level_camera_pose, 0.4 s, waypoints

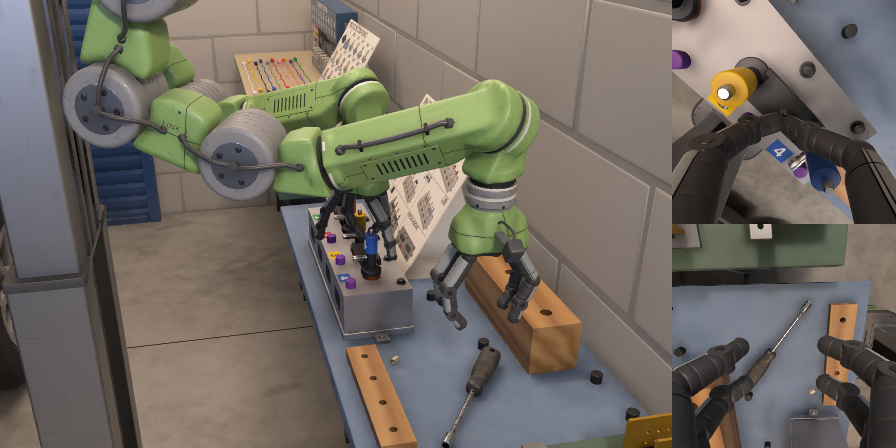R 180 484 809, 0 100 1, -98 0 -19, 55, tips 18 -36 146, 18 35 146, -18 36 146, -18 -36 146. L 33 539 1147, 0 100 0, 83 0 -56, 0, tips 16 4 145, 18 -8 145, -18 -74 147, -18 74 147. Base. Camera 682, -1 41 91, 100 2 0
R545621452500600501402500481055t500500500i500500500m500500500r500500500 L508635537500600500583500444000t500500500i500500500m500500500r500500500 B500500500

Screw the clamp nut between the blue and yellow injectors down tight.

R545621452500600500402500481055m500501500 L512634536500600500593501536003t502505502i500499502m500501500r500499500
